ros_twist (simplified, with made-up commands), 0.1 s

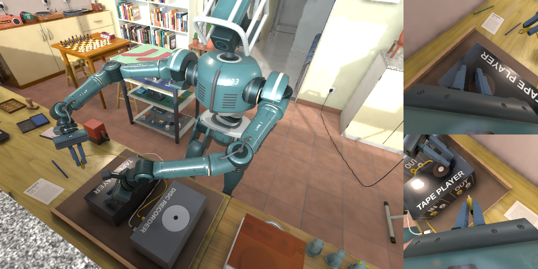R 557 -356 144, 31 57 -76, 87 -48 -1, 11. L 600 -172 111, 35 -61 -71, -87 -49 0, 22. Base. Camera 801 280 767, -68 -33 -66, -48 88 5

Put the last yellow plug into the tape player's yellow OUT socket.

right_twist: {linear: {x: 0.012, y: 0.046, z: -0.081}, angular: {x: 0.03, y: -0.03, z: 0.70}}
right_gripper: {position: 0.000}
left_twist: {linear: {x: 0.000, y: 0.000, z: 0.000}, angular: {x: 0.00, y: 0.00, z: 0.00}}
left_gripper: {position: 0.022}
cmd_vel: {linear: {x: 0.000, y: 0.000}, angular: {z: 0.00}}
